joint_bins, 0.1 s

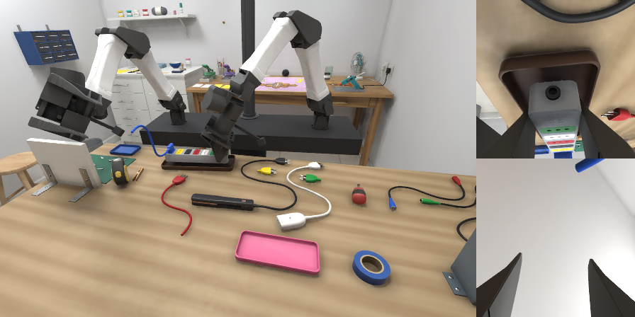R joints -15 31 111 -72 28 69, 559 -262 1058, 66 74 16, -55 32 77, 72. L joints 52 25 110 17 74 -30, 300 -53 835, 6 -52 -85, 100 8 2, 45. Camera 978 141 1227, -85 -17 -50, -17 98 -4

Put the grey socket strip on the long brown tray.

128 128 128 128 128 128 246 128 130 129 126 127 128 117
